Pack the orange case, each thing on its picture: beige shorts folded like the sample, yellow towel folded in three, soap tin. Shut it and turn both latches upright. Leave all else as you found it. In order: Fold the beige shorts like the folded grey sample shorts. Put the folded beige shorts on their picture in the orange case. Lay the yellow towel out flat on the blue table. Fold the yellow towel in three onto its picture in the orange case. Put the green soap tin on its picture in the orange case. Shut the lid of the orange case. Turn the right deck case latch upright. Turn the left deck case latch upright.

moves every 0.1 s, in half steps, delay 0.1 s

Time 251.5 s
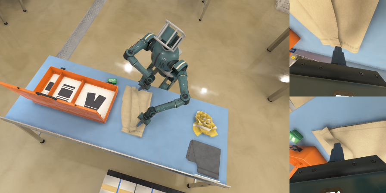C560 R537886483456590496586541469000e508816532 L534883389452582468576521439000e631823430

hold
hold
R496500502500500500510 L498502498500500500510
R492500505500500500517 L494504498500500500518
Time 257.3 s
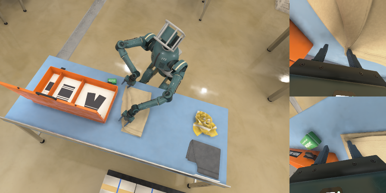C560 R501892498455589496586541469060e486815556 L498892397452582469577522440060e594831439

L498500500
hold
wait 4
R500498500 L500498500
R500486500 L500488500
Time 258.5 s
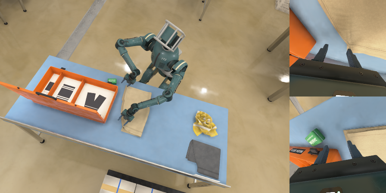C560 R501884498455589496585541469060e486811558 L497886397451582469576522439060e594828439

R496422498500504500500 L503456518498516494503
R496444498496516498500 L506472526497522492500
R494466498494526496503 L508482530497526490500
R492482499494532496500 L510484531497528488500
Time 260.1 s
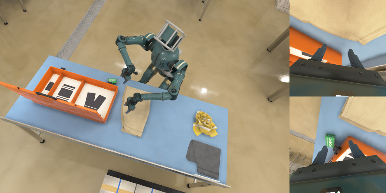C560 R495863496471595511534521408068e487804561 L506868423463593493516499401070e602816436

R494490496494534494503 L512486531497528488500
R494490496492534495500 L512484531497528490500
R492490497492532495500 L512484533497526490500
R492490497492532495500 L512484533497526488500
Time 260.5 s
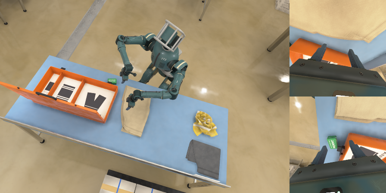C560 R494860496478597512510515402071e487803561 L509865430469595498495496400070e601814437

R492492497494534494503 L512486531497528488504e494482506
R494492496494534494500 L514486531497528490500
R494490496492534497500 L514484531497528490500
R492490497492534497500 L512484531495528490500
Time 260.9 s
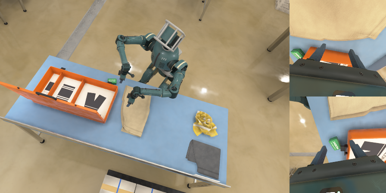C560 R492858495485598512486509401074e487803562 L512862437477597501474495404074e601811438

R492490497492532495500 L512484531495526490500
R494490494494532494500 L512484531497526488500
R494490494494534494504 L512484529497528488503
R494490494492534495500 L514484529497528490500
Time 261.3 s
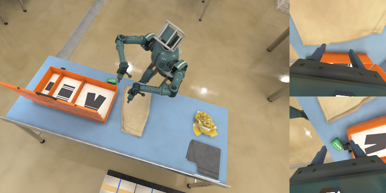C560 R491856494491599509461505408074e486803563 L515858444486599502454495411074e599809439

R492490497492534495504 L514484531497528490500
R492488497494534494500 L512484531497526488500
R492490495494532494500 L512486529497526488500
R492490495494530496500 L512486525497524490500e493480511
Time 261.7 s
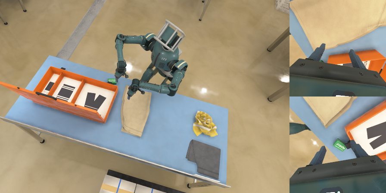C560 R489854493497600505439502421079e485803564 L518855450494600502437498423077e597806440

R494492496494526496500 L512488523497522492503e495484508
R496494496494518496500 L509490517498516494500
R498496498496512498500 L505494512498510496500
L502496506500506498500
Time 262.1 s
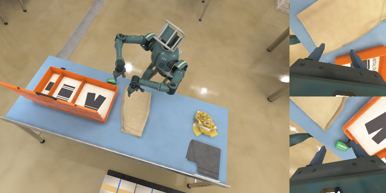C560 R488852492500600501427501432079e485803566 L521852454500600500426500432080e595804442

R500498500500502500500
hold
hold
hold
hold
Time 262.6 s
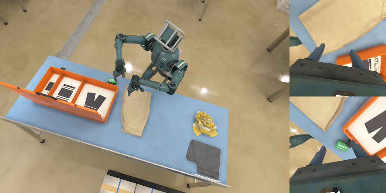C560 R488852492500600501425501433079e485803566 L521852455500600500425500434080e595803442

B500499503
B502495513
B506489527
R498502500 B509484540
L498502500 B511479551
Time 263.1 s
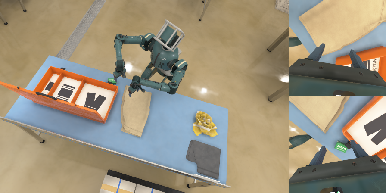C560 R488852489500600501428500430079e482803562 L523852453500600500428500431080e598803443

B513475561
B515472569
B516471573
B517471574
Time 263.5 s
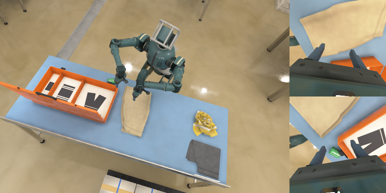C560 R491852474500600501442501419079e473803545 L532852444500600500441500419080e607804448

B516471572
B515473569
B513476561
B511480551
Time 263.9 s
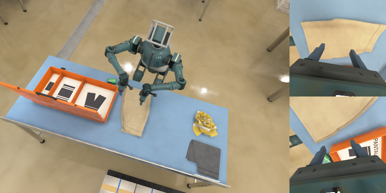C560 R499852456500600501461501408079e465803522 L545852436500600500460500408080e617804456

B509484540
B506489528
B503494513
hold
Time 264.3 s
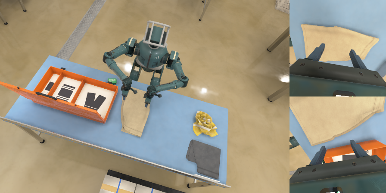C560 R505852446500600501473501404079e463803507 L553852433500600500472500404080e623804462

hold
hold
hold
R500514500 L500514500
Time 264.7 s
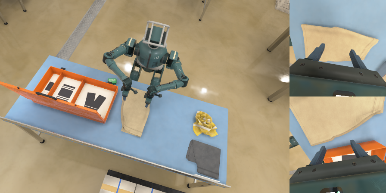C560 R505852446500600501473501404079e463803507 L553852433500600500473500404080e623804462

R500530500 L500530500
R502550498 L500550500
R504562498 L498560498
R504568500 L500566498
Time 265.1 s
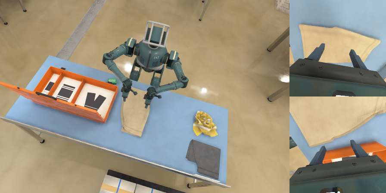C560 R505858446500600501473501404079e462806506 L553858433500600500473500404080e623806461

R502568500 L500566500e502528494
R502566498 L500568500e502524496
R504566498 L500568500
R504568498 L500566498
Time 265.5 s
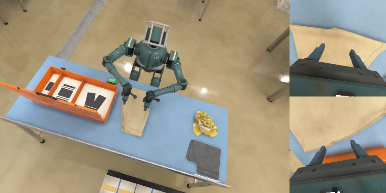C560 R506873445500600501473501404079e462813505 L553873432500600500473500404080e623813460

R504566500 L498566500
R502566500498500500500 L498566500
R502564498 L500564500
R504552498 L500552500498498500500e496520498
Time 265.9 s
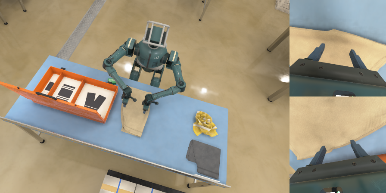C560 R506887445500600500473500404079e462820503 L553887432500600501473500404080e622820459

R502538500 L500536500e494512498
R500520500 L500518500500500500500e498504500
R500506500 Le500504500
hold
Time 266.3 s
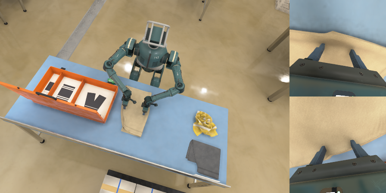C560 R507896445500600500473500404079e463824502 L553896432500600500473500404080e621824458

L500500500
hold
R500502500 L500504500
R500506500 L500506500
R500508500 L500508500
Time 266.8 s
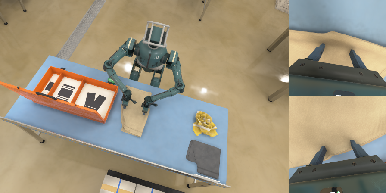C560 R507896445500600500473500404079e463824502 L553896432500600500473500404080e621824458

R500508500 L500508500500500500497
R500508500 L500508500
R500508500 L500508500
R500508500 L500510500
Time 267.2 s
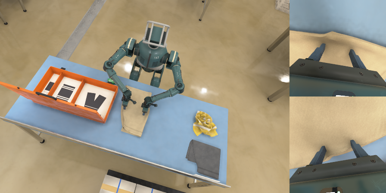C560 R507898445500600500473500404079e463825502 L553897432500600500473500404077e621825458

R500508500 L500510500
R500508500
L500508500500500500503
hold
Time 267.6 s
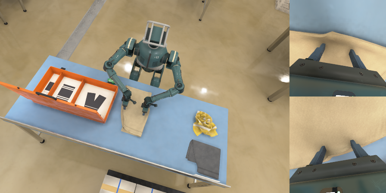C560 R507898445500600500473500404079e463825502 L553898432500600500473500404077e621825458

R500508500500500500495 L500510500500500500495
hold
hold
L502508500
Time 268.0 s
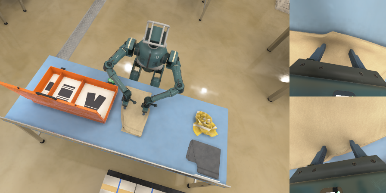C560 R507898445500600500473500404074e463825502 L552898432500600500473500404074e621825458

R498510500500500500494 L502508500500500498494
hold
R498508500
hold
R498508500500500500494 L500510500500500500494
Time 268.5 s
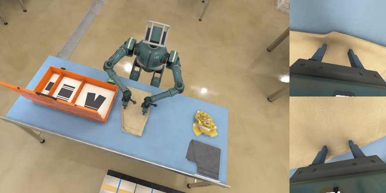C560 R507898445500600500473500404069e463826502 L553898432500600500473500404069e621825458

hold
L502508500
hold
R500510500502500500494 L500510500500500500494
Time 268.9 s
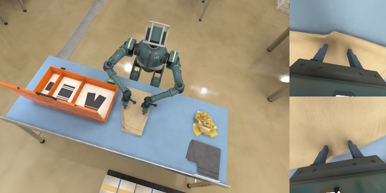C560 R507898445500600499473500404063e463826502 L553898432500600500473500404063e621825458

hold
R498508500 L502508500
hold
R500508500500500500494 L500510500502500500494
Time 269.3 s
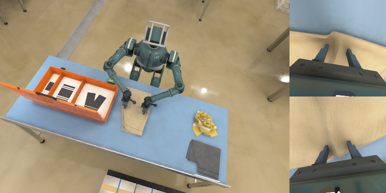C560 R507898445500600500473500404058e463826502 L553898432500600499473499404057e621825458

hold
R498510500 L502508500
hold
R498508500500500500493 L502510500500500500494
hold
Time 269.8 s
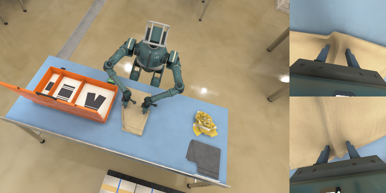C560 R507898445500600500473500404052e463826502 L552898432500600500473500404052e621825458

hold
hold
R498510500502500502494 L502508500500500498493
hold
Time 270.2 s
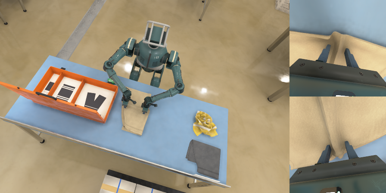C560 R507898445500600499473500404041e463826502 L553898432499600500473500404042e621825458

L500510500
hold
R500508502500500500494 L502510500502500500494
hold
